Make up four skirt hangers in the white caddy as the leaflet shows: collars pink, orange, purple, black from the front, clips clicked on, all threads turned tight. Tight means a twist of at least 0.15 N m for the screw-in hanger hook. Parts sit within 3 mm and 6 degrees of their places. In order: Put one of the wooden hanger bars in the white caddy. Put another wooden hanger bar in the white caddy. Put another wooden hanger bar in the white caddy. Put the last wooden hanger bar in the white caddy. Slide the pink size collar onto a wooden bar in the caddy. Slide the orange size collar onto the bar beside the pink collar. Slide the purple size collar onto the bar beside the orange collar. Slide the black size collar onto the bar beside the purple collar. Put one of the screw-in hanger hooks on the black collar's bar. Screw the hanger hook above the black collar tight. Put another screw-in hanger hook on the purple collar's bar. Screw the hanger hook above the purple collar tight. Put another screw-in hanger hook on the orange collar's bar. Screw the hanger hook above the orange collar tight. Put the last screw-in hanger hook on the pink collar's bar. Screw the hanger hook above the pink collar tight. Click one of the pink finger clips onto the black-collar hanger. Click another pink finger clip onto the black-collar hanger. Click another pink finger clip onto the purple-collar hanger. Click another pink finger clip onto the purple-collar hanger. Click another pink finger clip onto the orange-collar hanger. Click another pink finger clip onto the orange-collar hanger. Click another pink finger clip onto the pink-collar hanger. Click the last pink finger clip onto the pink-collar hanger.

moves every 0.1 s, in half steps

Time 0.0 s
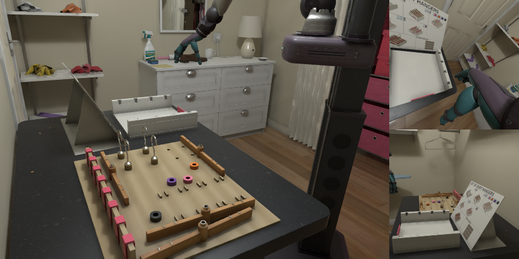C522 R495552592500600500404500530096t515488623i521606624m504606625r487607622l472604602e562426561

R502498500
hold
Ri501500500r500489501l500498501
Ri502500500m501500500r500458494l502476507
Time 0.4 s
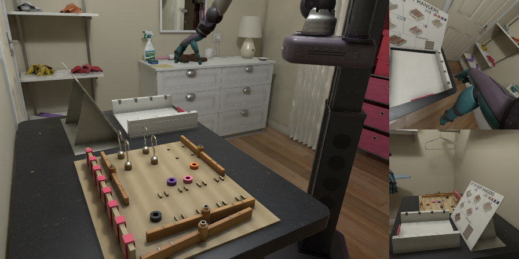C522 R495552592500600500404500530096t515488623i522605624m504606625r487600622l472602603e562426562

Ri502500500m502500500r502437467l506446496
Rm502500500r503449447l507439468
Rr502477457l505461455
Rl501489465
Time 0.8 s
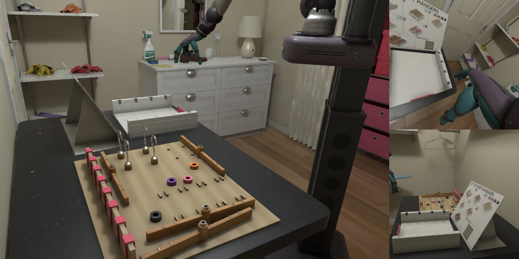C522 R495552592500600500404500530096t515488623i523606624m506606625r490540572l479537570e562426562

Rr500500496l500501484
Rr500500498l500501494
R502488498r500500495l501500497
R502468498r500500498e524482499
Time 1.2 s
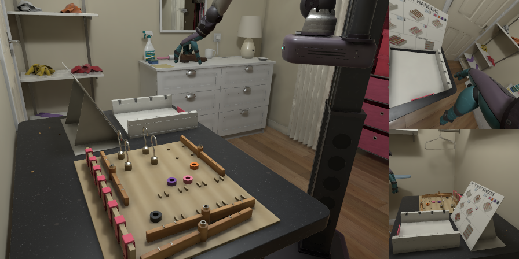C522 R495551592500600500404500530096t515488623i523606624m506606625r490540568l479539560e563426562

R502450500r500500498e523472481
R504442500r500500499e512468459
R504454498
R502472498
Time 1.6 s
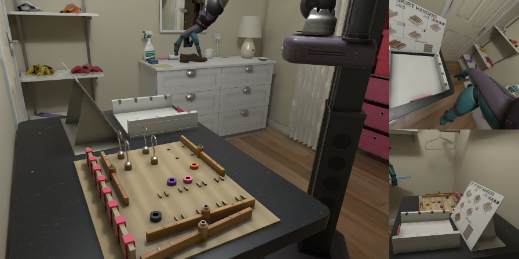C522 R495542592500600500404500530096t515488623i523606624m506606625r490540567l479539560e566421557

hold
R502496500
hold
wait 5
B500500501
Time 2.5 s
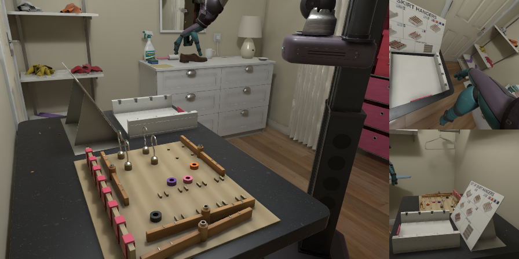C522 R495542592500600500404500530096t515488623i523606624m506606625r490540567l479539560e565420555

B503499508
B509497521
B516494535
R500500500 B521493548
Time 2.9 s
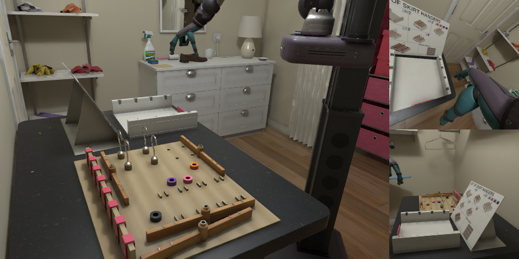C522 R488541587500600500403500524096t515488623i523606624m506606625r490540567l479539560e560420554

B525492559
B529491567
B531490573
B532490576
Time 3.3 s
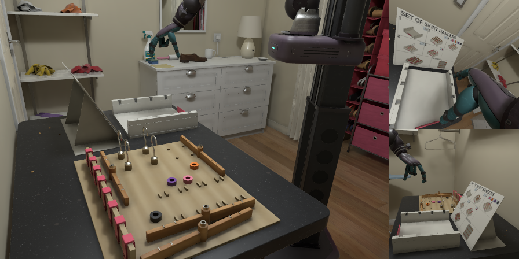C522 R467542567500600500400500505096t515488623i523606624m506606625r490540567l479539560e544420548

B532490576
B531490573
B529491567
B525492558
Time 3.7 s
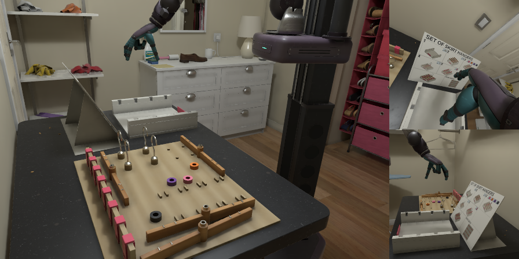C522 R448542540500600500401500484096t515488623i523606624m506606625r490540567l479539560e528420538

B520493547
B515495535
B509497522
hold
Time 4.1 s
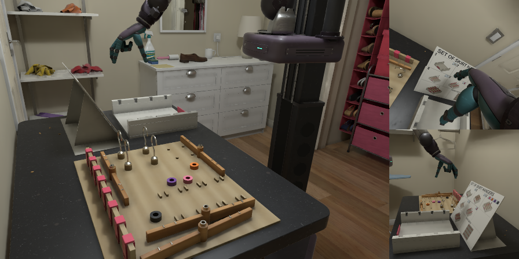C522 R440542525500600500404500473096t515488623i523606624m506606625r490540567l479539560e520420532

hold
hold
hold
hold
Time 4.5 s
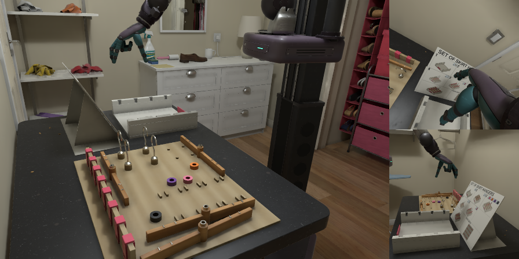C522 R441541524500600500404500473096t515488623i523606624m506606625r490540567l479539560e520420532

hold
R502506502e500508500
R504518502e500522500
R502536502e500538500
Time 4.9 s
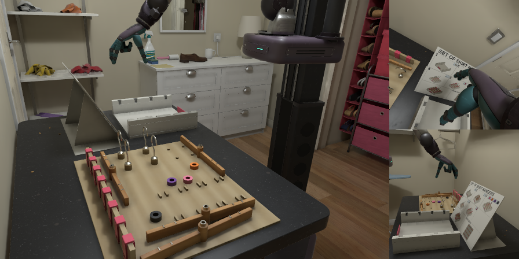C522 R441543524500600500404500473096t515488623i523606624m506606625r490540567l479539560e520421532

R502550500e498550502
R502562500e492560508
R502564500e492560508
R502560502e496558506
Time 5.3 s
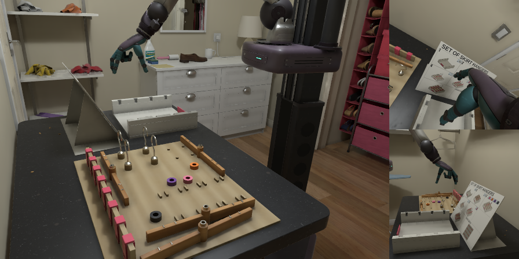C522 R441553524500600500404500473096t515488623i523606624m506606625r490540567l479539560e519430533

R502556502e498556504
R502550502e500554500
R502550500e500552500
R502550500e500552500
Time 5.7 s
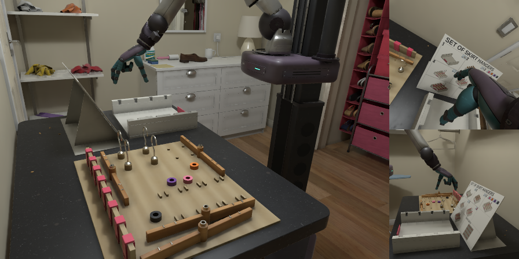C522 R441562524500600500404500473096t515488623i523606624m506606625r490540567l479539560e519439533

R502552500e500554500
R502554502e500556500
R502554502e500556498
R502554500e500556498
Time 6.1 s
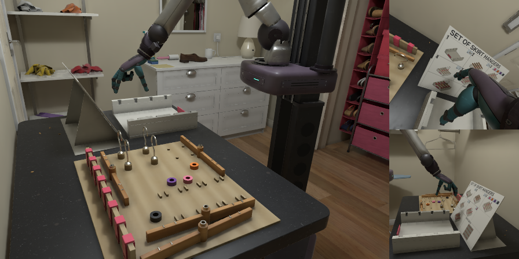C522 R441571524500600500404500473096t515488623i523606624m506606625r490540567l479539560e519449533

R502554500e500554498
R502550500e500554496
R502542500e505548490
R502528500e507536488
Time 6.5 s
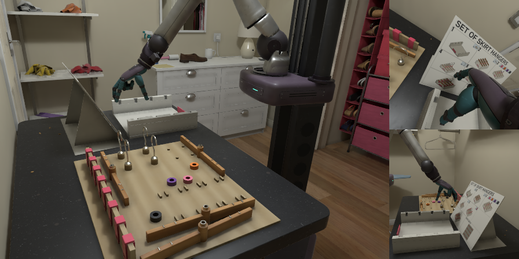C522 R440580524500600500404500473096t515488623i523606624m506606625r490540567l479539560e519458533

Re506520492
hold
R502502502
hold
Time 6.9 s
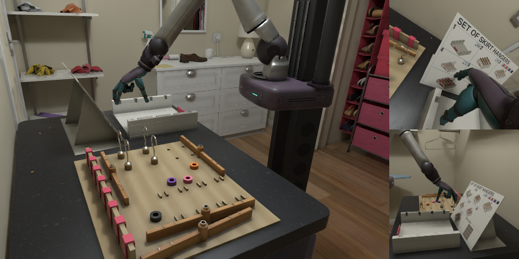C522 R441581524500600500404500473096t515488623i523606624m506606625r490540567l479539560e520460532

hold
hold
R517488489t500502501i500497501m500498500
R537478476t500512501i500485501m500488500
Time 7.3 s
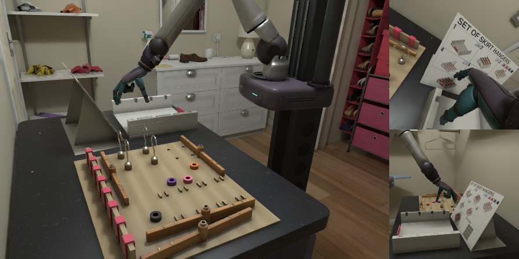C522 R442581524500600500404500473096t515489623i523604625m506605625r490540567l479539560e520460532

R570480452500496498500t500511501
R595490435502494496500t500513501i501489500m500488500
R614504422502490494500t500512500i501490500m500488500
R622514417504488492500t500512500i500489500m500488500
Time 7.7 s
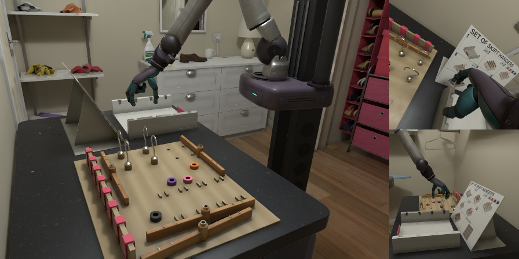C522 R457579513502600501405502469066t515506625i524586626m506588625r490540567l479539560e528454530

R626524413504486492500t500511500i500489500m500488500
R627528411504484492500t500511500i500488500m500488500
R629530411504484492500t500510500i500495500m500488500
R630530413503486490500t500509500i500494500m500495500
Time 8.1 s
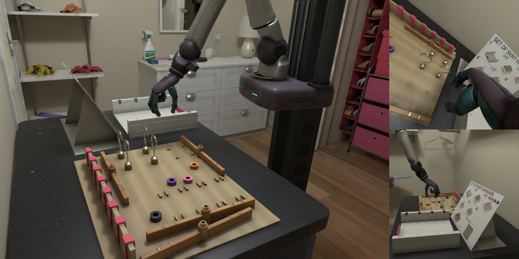C522 R479584498507600504408508461040t515519625i524574626m506573625r490540567l479539560e536451514

R628534413503486490500t500502500m500496500
R626534413502488492500i500499500m500499500
R618536420502488494500t500505499i500496499m500495499r500501499l500500499
R604534430502490496500t500501500i500499500m500499500
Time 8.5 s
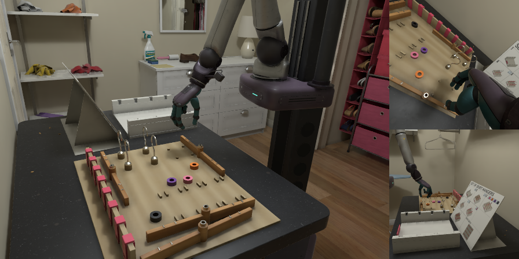C522 R499590484511599506412512455032t515523624i524570625m506570625r490540566l479539559e543451498

R579534448502494496500t500506499i500496499m500497499
R554532465t500499500i500501500m500502500
R531524482l500500501
hold
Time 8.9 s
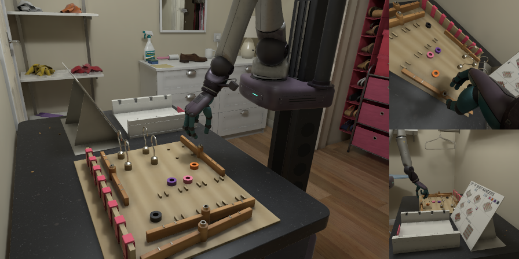C522 R508595478512599507413514453032t515523624i524570625m506571625r490540566l479539560e548455486

Rt500499500
hold
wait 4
R500518500
R502538500
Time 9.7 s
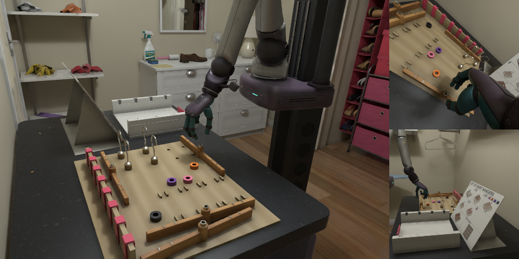C522 R509596477512599507413514453033t515523624i524570625m506571625r490541566l478539560e547456485

R502556500e468558434
R502560500
R500556500
R500548502
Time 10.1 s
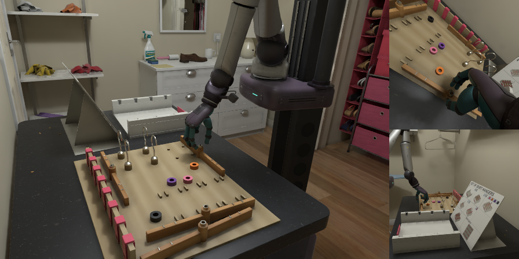C522 R509605477513599507413514453033t515522624i524570625m506571625r490541566l478539560e542466474

R500532502
hold
hold
hold
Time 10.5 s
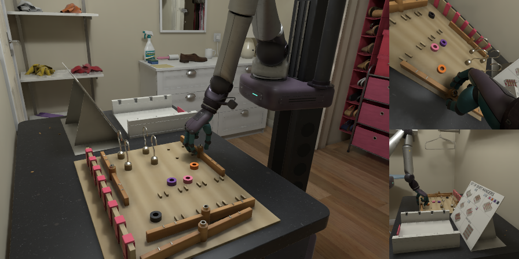C522 R509609477512599507413514453033t515522624i524570625m506571625r490541566l478539560e539470471

hold
Rt500504500i500496500m500496500
hold
Rt500504500i500496500m500496500
Rt500504500i500496500m500496500
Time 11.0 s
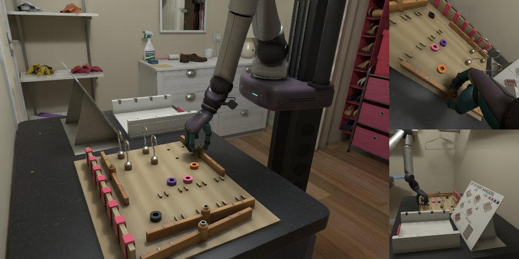C522 R509609477512599507413514453026t515526624i524567625m506567625r490541566l478539560e540470471

Ri500496500m500496500
Rt500503500i500496500m500496500
Rt500504500i500496500m500496500
Ri500496500m500496500
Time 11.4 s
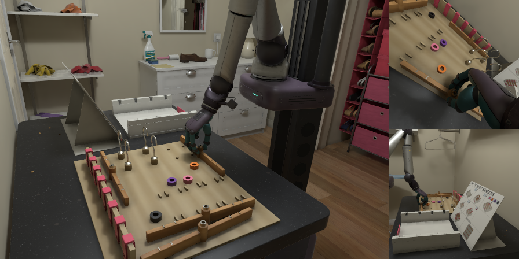C522 R509609477512599507413514453018t515529624i524562625m506563625r490541566l478539560e540470471

Rt500499500i500499500m500496500
Rt500504499i499498499m500499499l500500499
Rt501511497i499496498m500497498r500500498l501501498
Rt501518495i499493498m500495497r500500497l501500497
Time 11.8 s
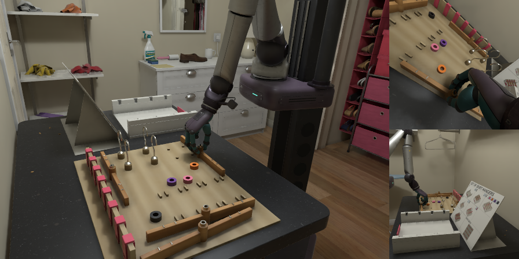C522 R509609477512599507413514453016t515531624i524561625m506561625r490541565l479539559e540470471

Rt501517495i499492498m500493497r500500497l501501497
Rr500500497
Ri498491497m500492497r500500497l501500498
Rr500500497l500500498
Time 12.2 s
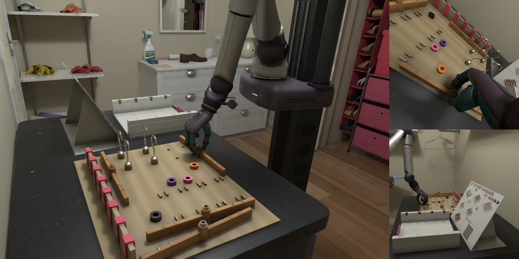C522 R509609477512599507413514453014t515532624i524561625m506561625r490540561l479540555e540470471

Rt501510497i499494498m500495498l500500498
Rr500501497l500500498
Rl500501498
Rt501511497i499495498r500501497l500501498
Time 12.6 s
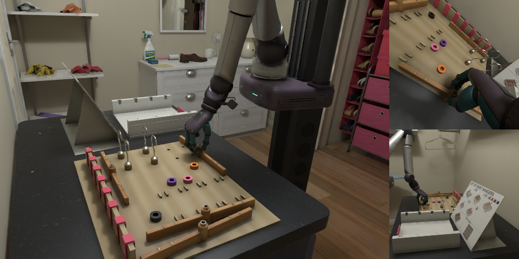C522 R509609477512599507413514453015t515531624i524560625m506561625r490541558l478541552e540470471

Rr500499502
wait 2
Rr500499502
Rr500498501
Ri499495499
hold
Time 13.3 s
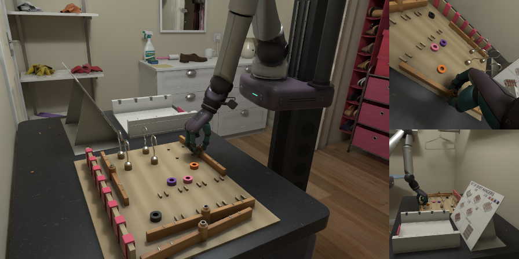C522 R509609477512599507413514453015t515531624i524561625m506561625r490538561l478541552e540470471

hold
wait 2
R502482504
R502458504
R502418506
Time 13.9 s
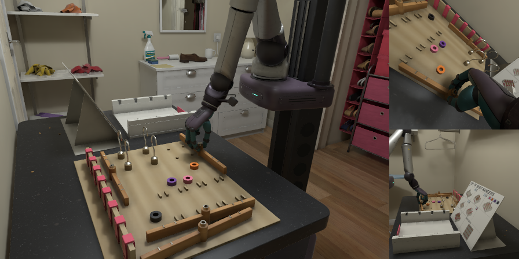C522 R509606477512599507413514453014t515532624i524561625m506561625r490538561l478541552e541467473

R502382508
R503356518500504500500
R503344528500510498500
R500344544502520496500
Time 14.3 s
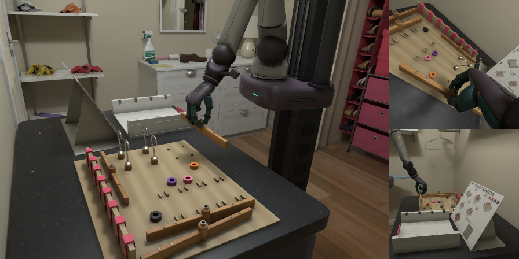C522 R509582480513599506411514456014t515532624i524561625m506561625r490538561l478541552e555448497

R499346558504528492500
R494356578505538490500
R487368597505546486500
R476392617503552484500
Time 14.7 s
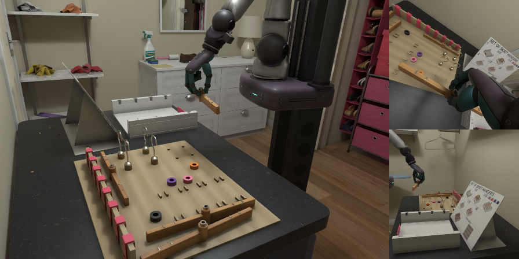C522 R508558493520598504405520477014t515532624i524561625m506561625r490538561l478541552e577441529

R465414632501554482500
R449446641501548484500
R436470646501540486500
R421496642502526492500
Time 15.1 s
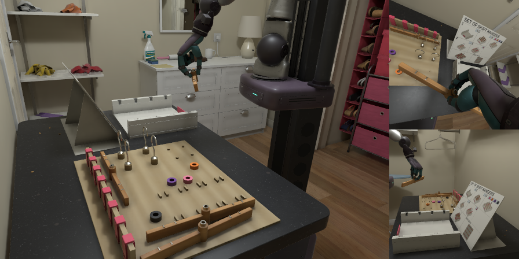C522 R500549516529596498404529503014t515532624i524561625m506561625r490538561l478541552e584442534

R411514635502510500500
R408526619502494506500
R408532607503480512500
R407538593503470516500
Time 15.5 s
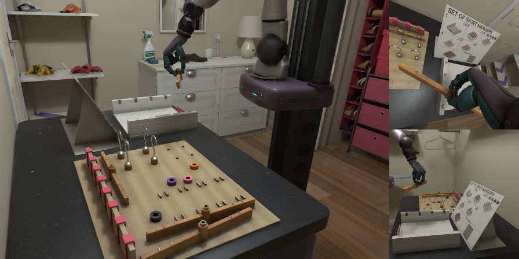C522 R484553535527596499404527499014t515532624i524561625m506561625r490538561l478541552e566441521

R402544585501462520500
R392550578499456522500
R380556575497454522500
R369560565495456520500
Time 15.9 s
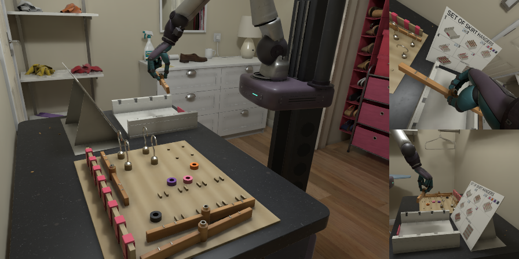C522 R465562548516599503404516476014t515532624i524561625m506561625r490538561l478541552e543447522

R365564555495462518500
R360568542495470514500
R361572527497478512500e378594549
R373578513496488508500e390596534
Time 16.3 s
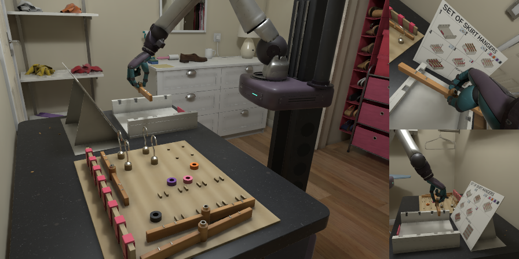C522 R441574555508600503409508459014t515532624i524561625m506561625r490538561l478541552e520460533

R392584502498494506500e407594523
R428580496e431576520
R460570494e453558517
R484544495
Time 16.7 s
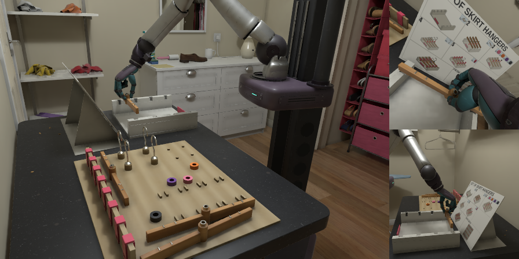C522 R429587555507600502410507458014t515532624i524561625m506561625r490538561l478541552e507474536

R496522496
hold
hold
hold
hold
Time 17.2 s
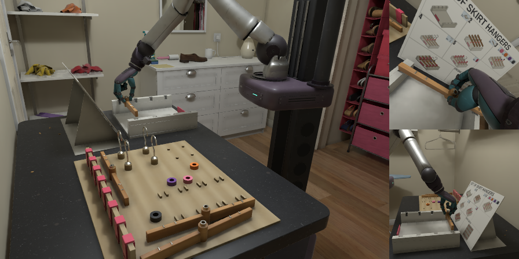C522 R428589555506600502409506458014t515532624i524561625m506561625r490538561l478541552e505476537

hold
hold
R502498498
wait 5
R502502500496500504500
R502506502492500508500
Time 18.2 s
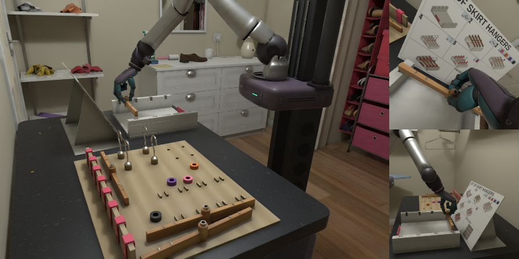C522 R428589555505600502410506458014t515532624i524561625m506561625r490538561l478541552e505476537

R502512502
R502514502
R502514500
R502510500
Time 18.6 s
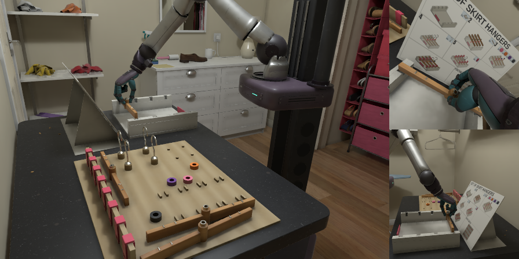C522 R428591555502600499409502458014t515532624i524561625m506561625r490538561l478541552e505477541

R504506498
R504504496
R506504494
R504502494
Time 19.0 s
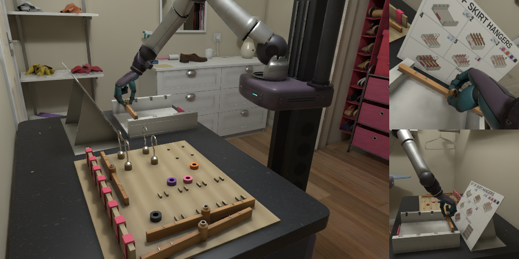C522 R428592554502600499409502458014t515532624i524561625m506561625r490538561l478541552e505477541

R504504496
R502506498
R502510500
R502514500
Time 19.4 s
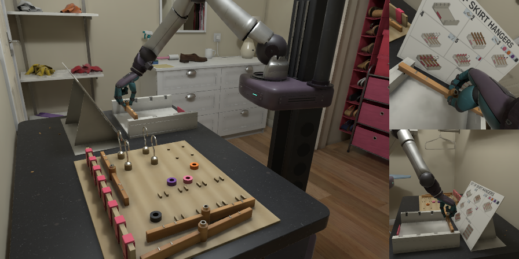C522 R428594554502600499409502458014t515532624i524560625m506561625r490538561l478541552e505478541

R502514500
R502514500
hold
R502504500
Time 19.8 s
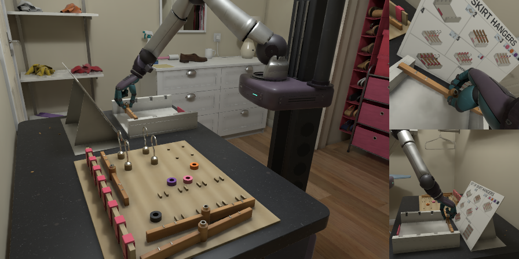C522 R428596554503600499409502458014t515532624i524560625m506561625r490538561l478541552e504479542

hold
hold
Rt501505499i500498499m500497499r500499501
Rt500499500i500499500m500499500r500500501
Rt500498500i500502500m500502500r500501500
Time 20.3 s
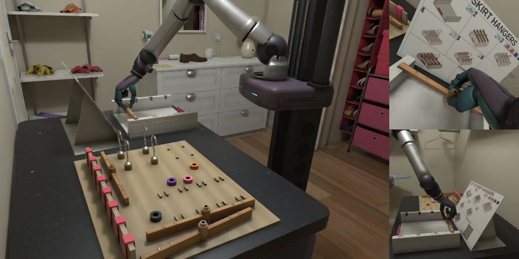C522 R428596554502600499409502458016t515530624i524561625m506562625r491538562l478541552e504479542

Rt500496500i500504500m500505500r500501499
Rt500493500i500510500m500509500r500501501l500500502
Rt500493500r500501503l500500503
Rt500496500l500499503
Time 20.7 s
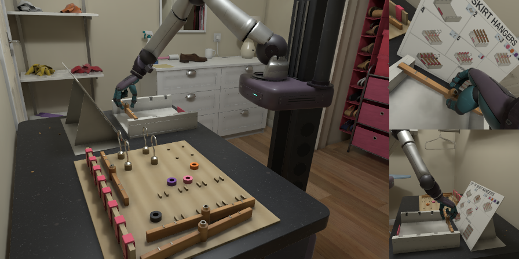C522 R428596554502600499409502458032t515523624i524570625m507570625r491539563l478541554e504479542

Rr500501503l501498503
R502484500i499500500l501498503
R502458500l501499503
R509436483l500500502
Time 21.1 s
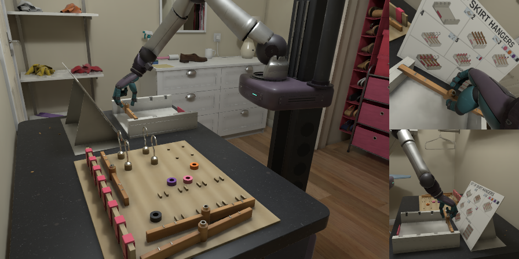C522 R428593554502600499409502458033t515523624i523571625m507571625r491540565l479539558e505478542

R522428457500498500500
R538434420500492500500l500500501e543438450
R552450385500484500500r499500501l500500501e547438445
R563466360500474500500e547446447
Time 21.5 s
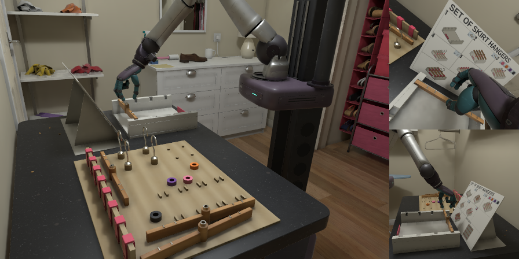C522 R435582541502600499412501453033t515523624i523571625m506571625r490540566l479539559e511468535

R568478348500468500500e544454454
R570486346500462500500e540462458
R572492344500458500500e532470460
R572496344500454500500e526478463
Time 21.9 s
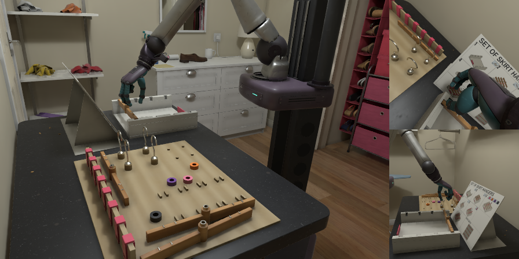C522 R446580515502600500424501435033t515523624i523571625m506571625r490540566l479539559e519461527

R572498344500452500500e520484461
R570502346498450500500e514490461
R570502346498448500500e508496458
R572504346498446500500
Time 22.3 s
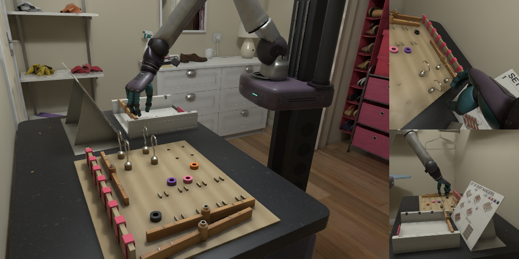C522 R458581488501600501447501415033t515523624i523571625m506571625r490540566l479539559e522459521

R572504344498446500500
R572506346498444500500
R570508346498444500500
R570508346498444502500e492520434
